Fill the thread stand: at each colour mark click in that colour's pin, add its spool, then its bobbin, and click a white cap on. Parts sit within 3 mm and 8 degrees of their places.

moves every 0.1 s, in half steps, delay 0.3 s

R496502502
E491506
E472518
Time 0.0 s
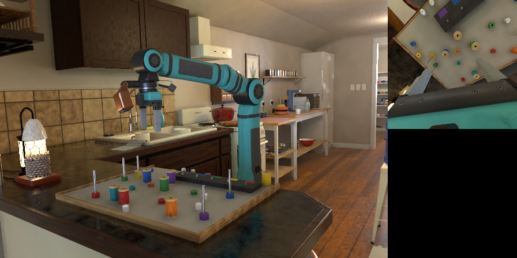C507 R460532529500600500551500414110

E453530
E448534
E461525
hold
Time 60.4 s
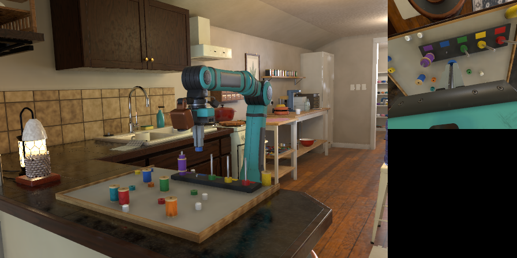C507 R500549529500600499580499441006

R495550504
R498526504
R497510502
hold
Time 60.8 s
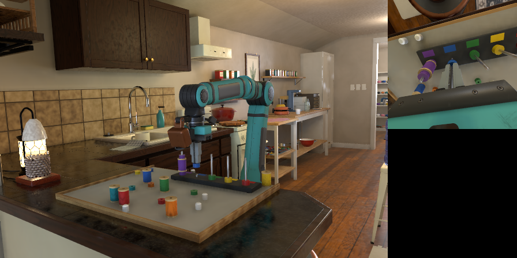C507 R498564532500600500581500441006

hold
R497514500
R497526500
R497534500
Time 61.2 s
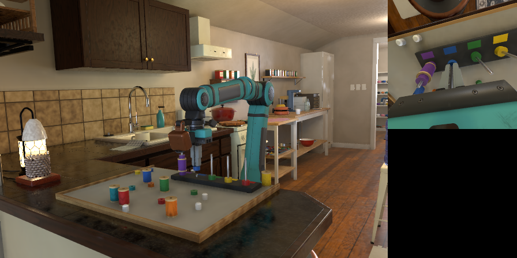C507 R498565532500600500581500441006

R496534501
R496532501
R496532501
R497542502
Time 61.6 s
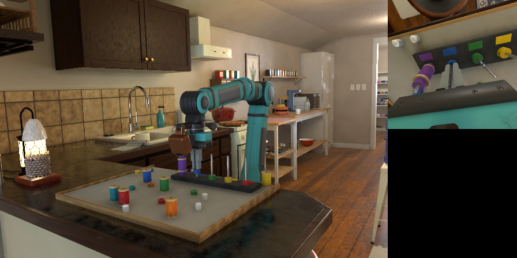C507 R499569532500600500581500441006

R496552501
R497548502
hold
hold
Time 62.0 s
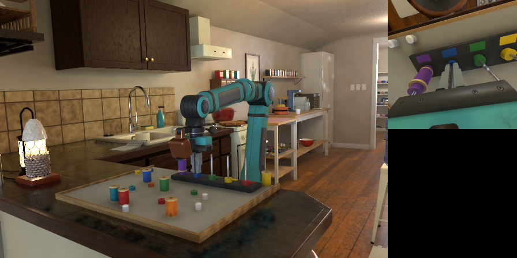C507 R498572532499600499581500441006

hold
R496524501502500499500
R496508501502500499518
R496504501
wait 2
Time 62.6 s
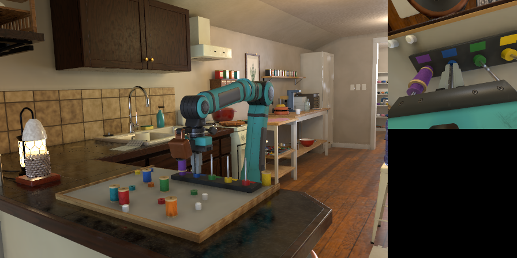C507 R498572532500600499581500441006

R498502501
R497490500
R491474494
R472462476500494500500
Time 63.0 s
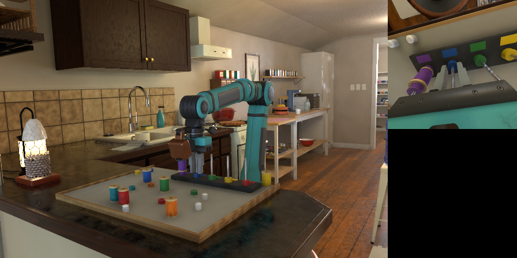C507 R498572532500600500581500441024

R448462453500488500500
R425474428502482499500
R411488414502476499500
R404498408499470498500
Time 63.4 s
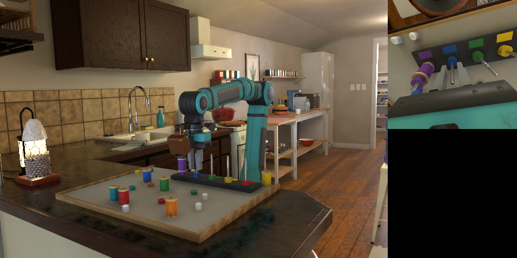C507 R497567530500600500581500442024

R404502409499466498510
R402502410498464501500
R403502409500464500520
R402504407500464500500
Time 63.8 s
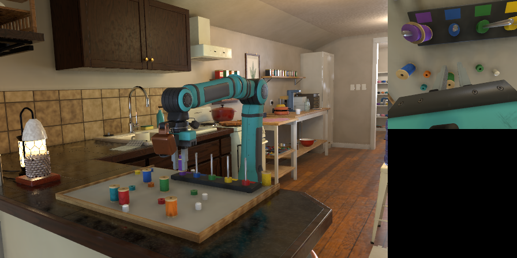C507 R483565516500600500589500454024

R402504406500464500521
R402506406500464500500
R403504409498466500500
R408504416498472500500
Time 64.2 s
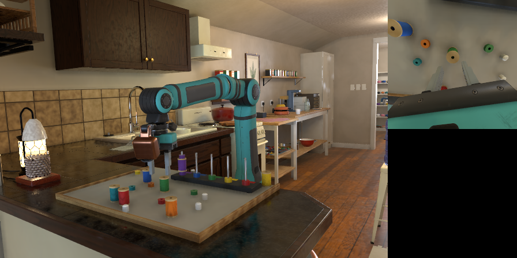C507 R467565501501600501596500473048

R416504423498478500500
R434502440500484500500
R453502457500490500500
hold
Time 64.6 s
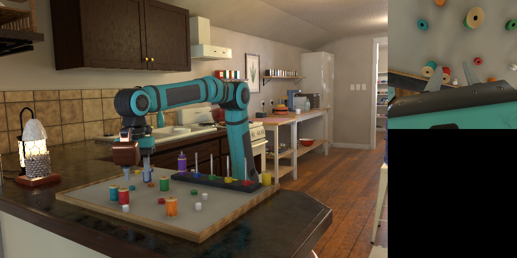C507 R454565487501600500600500490048

R488502492
hold
hold
hold
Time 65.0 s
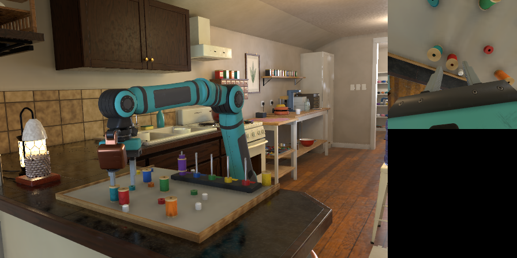C507 R445565478501600501600499498048

hold
hold
hold
R498504502
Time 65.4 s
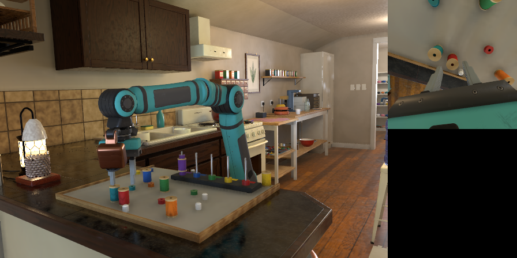C507 R445565479500600500600500497048

hold
hold
hold
R498526500
R498548502
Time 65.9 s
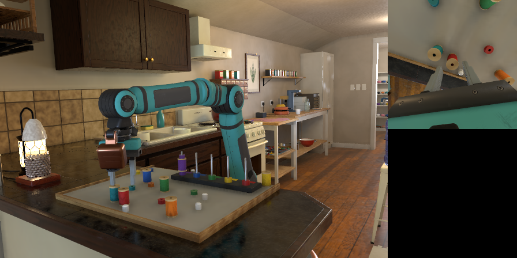C507 R445565479500600500600500497048

R496558502
R496550500
R496532500
R496518500
hold
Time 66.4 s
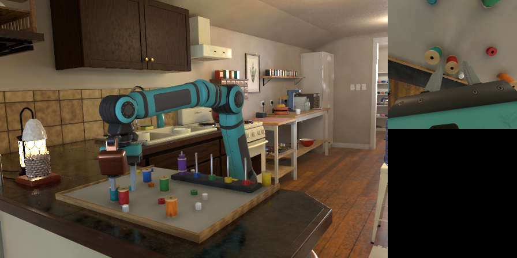C507 R445569479500600500600500497048

hold
hold
R498504500500500500460
R498504500500500500460
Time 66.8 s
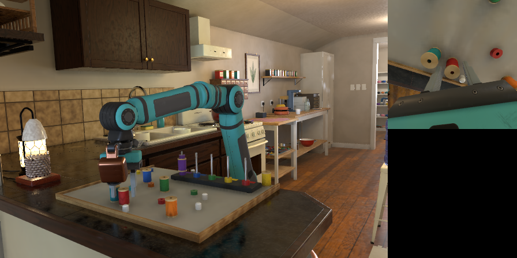C507 R445574479500600500600500497048

R498504500500500500460
R496504502500500500490
R500496502500500500490
R506482504500500500490
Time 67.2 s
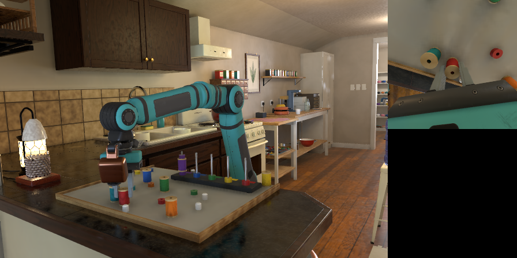C507 R445574479500600500600500497030

R530466509500504500500
R567458520500508500500
R601456529500514500500
R624456537500520498500
R631456538500524498500
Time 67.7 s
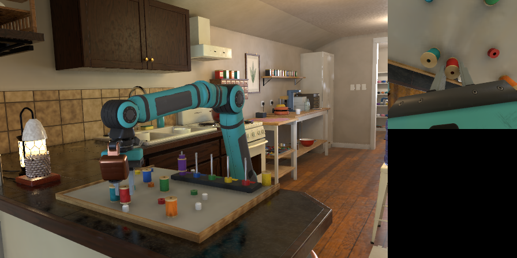C507 R446572479500600500600500497030

R632460536500526498500
R631460533500528498500
R634460534500530498500
R634458535500532498500
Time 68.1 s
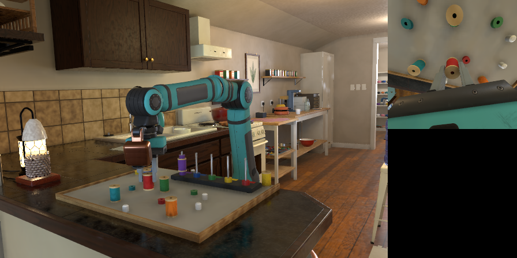C507 R462565483500600500599500489030

R634458538500532498500
R633458537500532500500
R632458537501530497500
R632458537501530497500
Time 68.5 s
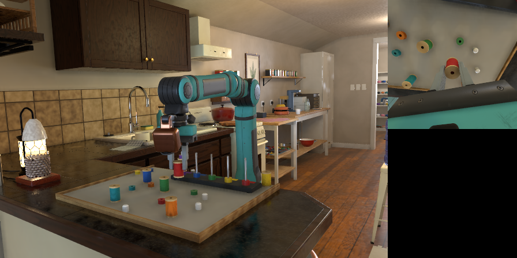C507 R488557490500600500596500471030

R631458536501528497500
R631462536499524498500
R626466534500520500500
R605480529501516497500
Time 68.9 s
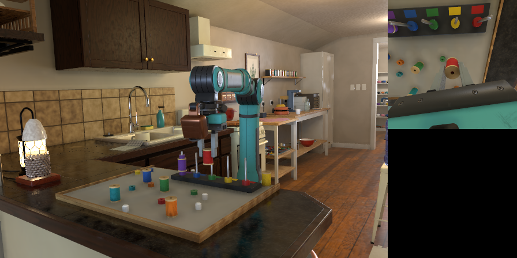C507 R511549496500600500589500454030

R575498520501512497500
R541512510
hold
R503508500
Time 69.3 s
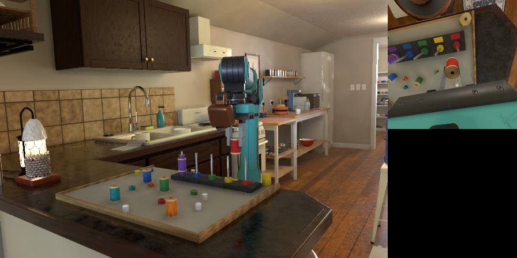C507 R532543502499600500582501443030

hold
hold
hold
hold
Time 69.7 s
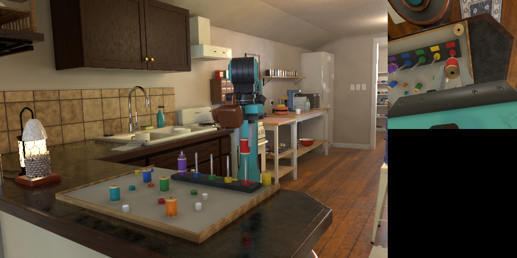C507 R538544503500600500580500441030

hold
R494502499
hold
R494500499
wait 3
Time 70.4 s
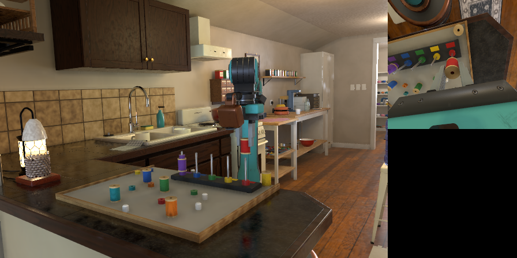C507 R538544503500600500581500441030

R496514501
R496522501
R494530499
R494534499
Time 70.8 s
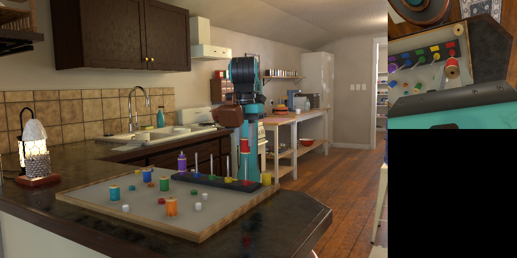C507 R538544503500600500581500441030

R494550499
R496566501
R496580501
R497584502
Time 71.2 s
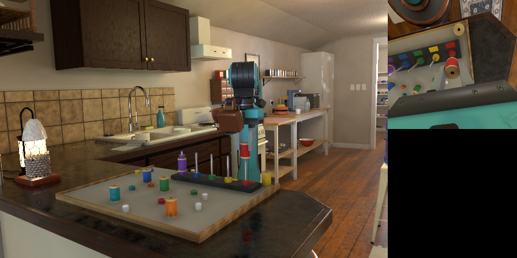C507 R538548503500600500581500441030

R496574501
R496558501
R496534501
R496518501
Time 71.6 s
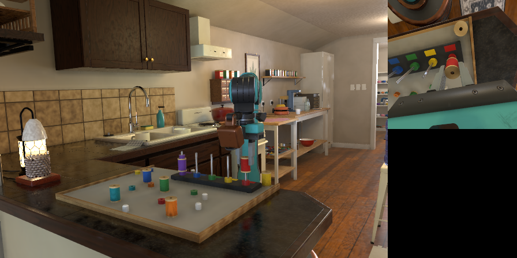C507 R538561503500600500581500441030

hold
hold
R496502501500500500515
hold
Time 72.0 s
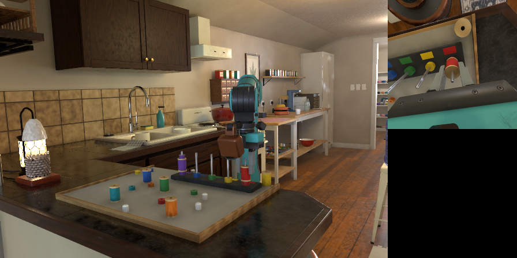C507 R538566503500600500581500441030

hold
hold
R496500501
R496488501
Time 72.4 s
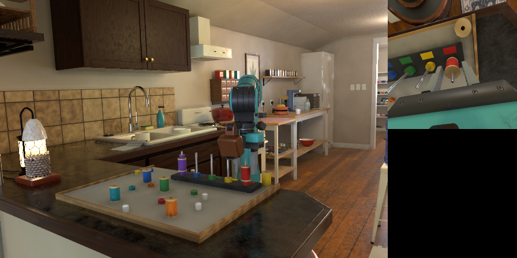C507 R538566503500600500581500441045

R497470500
R498440501
R502416503500498500500
R515420511500494500500
R531442519500486500500
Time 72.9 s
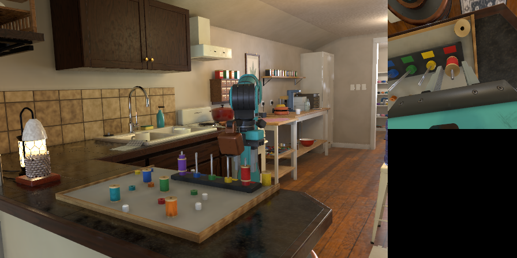C507 R538564503500600500581500441045

R550492528500478500500
R563536535502470499503
R567566538502468499500
R564576535502470499500
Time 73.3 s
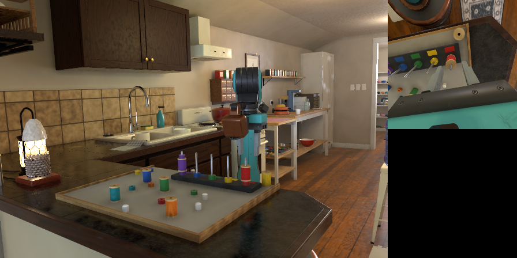C507 R541551505500600500583500444045

R548564527500478500500
R533548518499486498500
R515528511
hold
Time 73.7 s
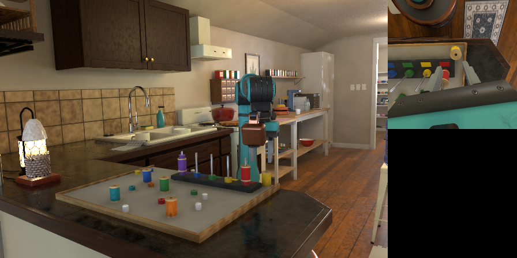C507 R551559510500600500591500458048

hold
hold
hold
hold
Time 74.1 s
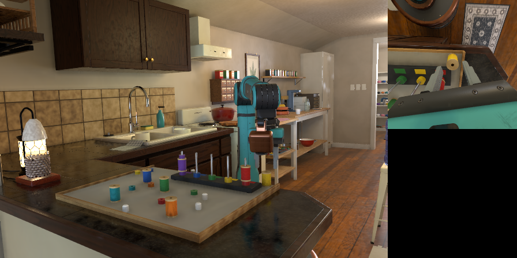C507 R556565513500600500593500464048

R496500500
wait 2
R496502501
hold
R496502501
hold
R496506500
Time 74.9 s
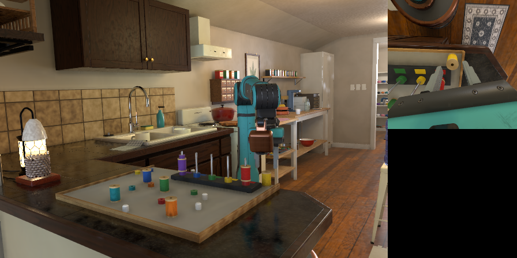C507 R556565513500600500593500464048

R496526500
R496546500
R496554500
R496548500
R496532500
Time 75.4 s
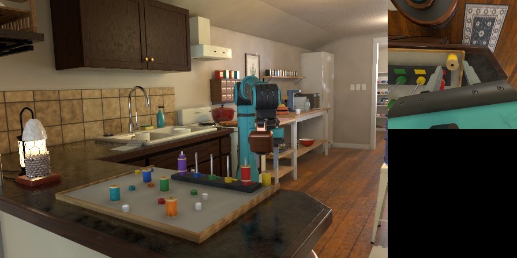C507 R556565513500600500593500464048

hold
R496508501
hold
R496502500500500500460
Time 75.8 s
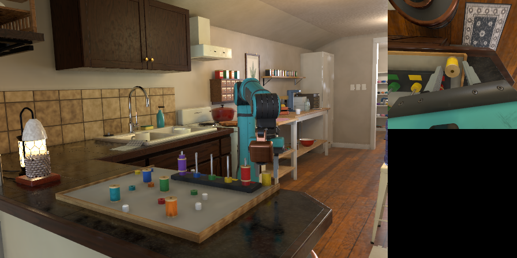C507 R556572513500600500593500464048

R496502500500500500460
R496502500500500500464
hold
R496500500
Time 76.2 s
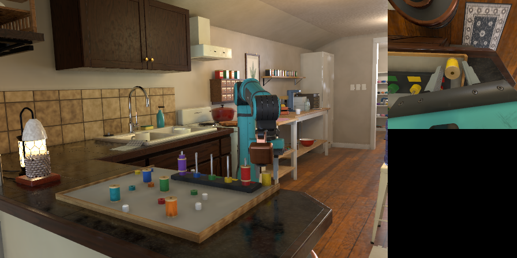C507 R556574513500600500593500464036

R496486500
R494466500
R486434501500502500500
R470408501500504500500
R445394502500510500500
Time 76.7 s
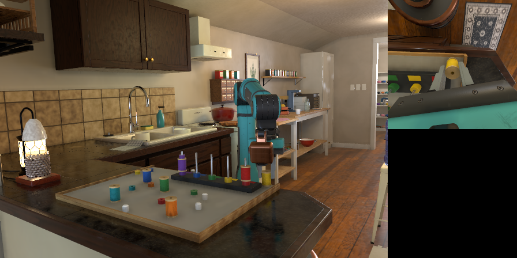C507 R556573513500600500593500464031

R420398500502516499500
R398412499502524499500
R384426499502530499500
R380442500501530502500
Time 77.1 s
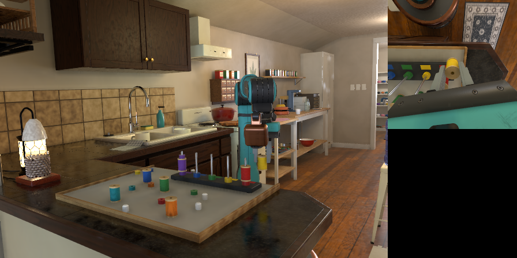C507 R552558513500600499592500461031

R387456502501528502500
R412480502501520502500
R441500501
R468510500
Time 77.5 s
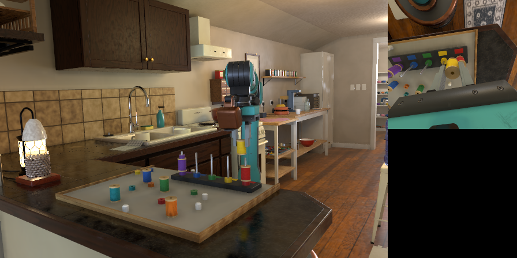C507 R534545513501600500585499447031

hold
hold
hold
hold
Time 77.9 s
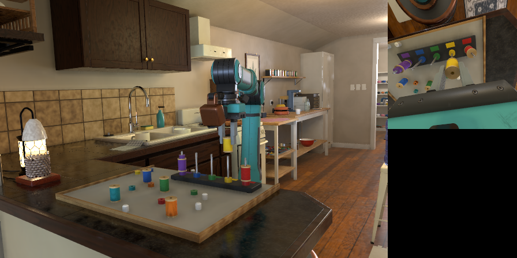C507 R525544513500600500581500441031

hold
R494504499
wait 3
R496512501
R496520501
R496528501
R496534501
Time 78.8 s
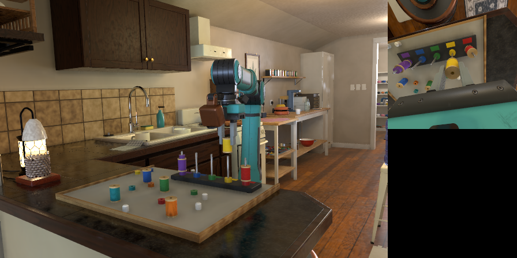C507 R525544513500600500581500441031

R496548501
R496564501
R496580501
R496584501
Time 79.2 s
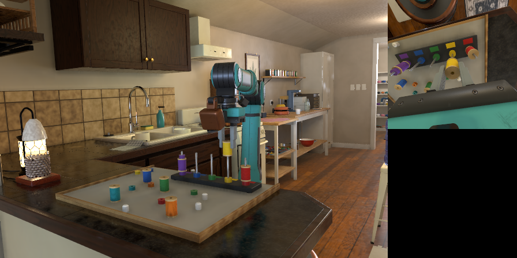C507 R525547513500600500581500441031

R496574501
R496558501
R496536501
hold
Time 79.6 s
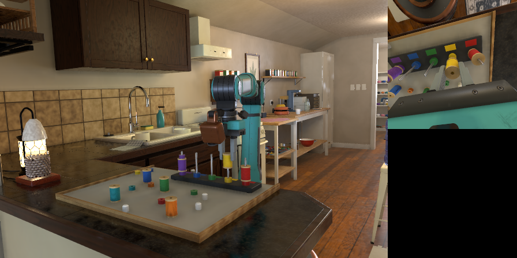C507 R525559513500600500581500441031

hold
hold
R496504501500500500514
hold
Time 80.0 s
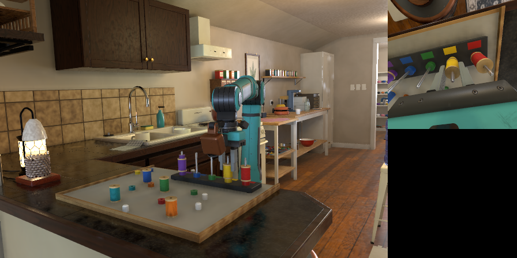C507 R525566513500600500581500441031

hold
hold
R498494501
R497478500
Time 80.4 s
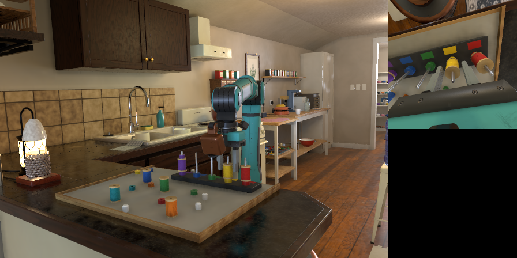C507 R525566513500600500581500441045

R493450500
R487416499
R466404498
R439412495
R406446490
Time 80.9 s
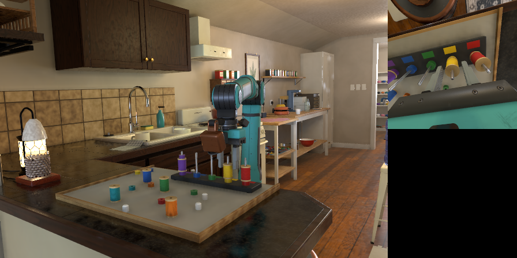C507 R525564513500600500581500441045

R382486485
R369522484502500499503
R368546485
R370556488
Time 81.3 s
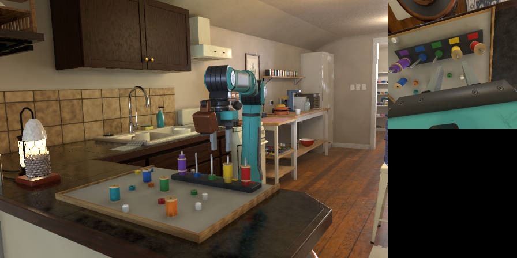C507 R517548512500600500581500441045

R372562487
R376564489
R380562489
R399554490
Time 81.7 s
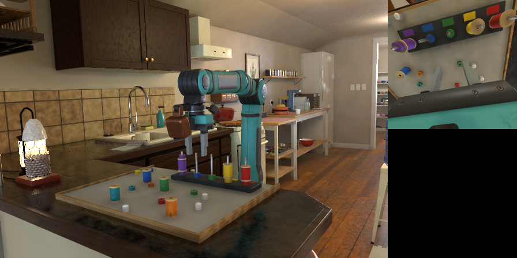C507 R499551510501600500581499441048

R424540494
R452526495
hold
hold
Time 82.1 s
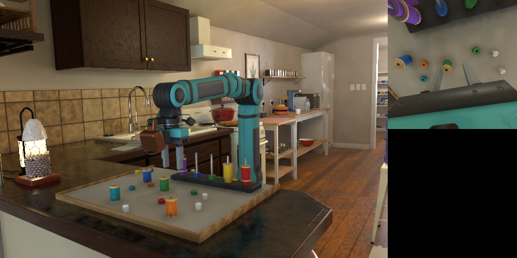C507 R477562508501600500581499441048

hold
R496504501
hold
R496508501
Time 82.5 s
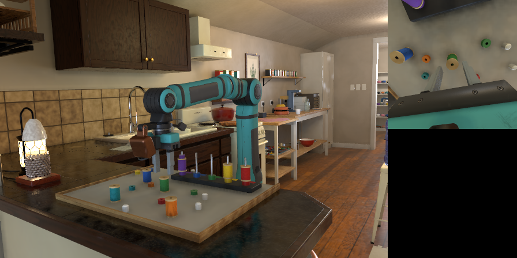C507 R472565507500600500581500441048

R496526501500502500500
R497548500
R497556500
R497550500
R496532501
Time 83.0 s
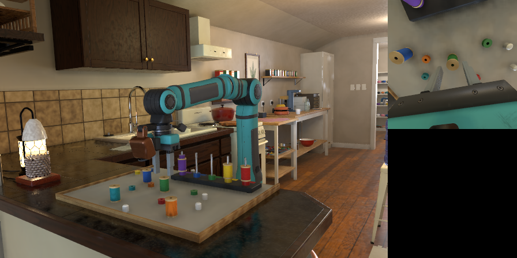C507 R471566507500600500580500441048

R497518502
hold
hold
hold
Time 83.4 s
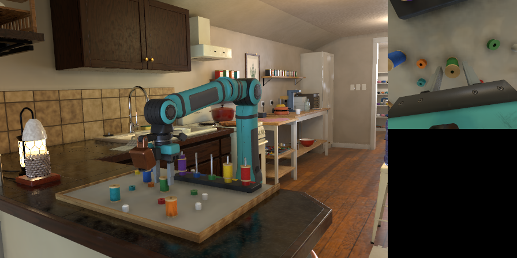C507 R471574507500600500580500440048

R497504500500500500460
R497504500500500500460
R497504500500500500460
R496502501500500500490
